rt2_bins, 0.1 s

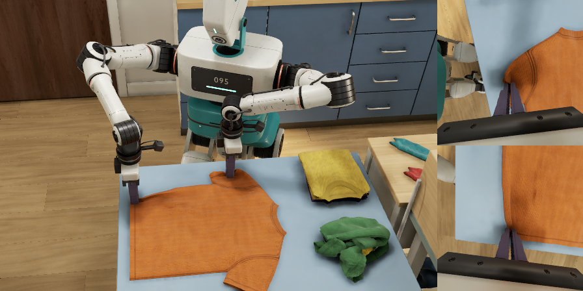R 531 -161 835, 0 0 -100, 92 38 0, 6. L 339 87 835, 0 0 -100, 93 38 0, 5. Base. Camera 1548 369 2037, -73 -19 -66, -27 96 2

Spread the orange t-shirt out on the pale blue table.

0 128 128 128 128 128 128 240 128 128 128 128 128 128 242 128 128 128
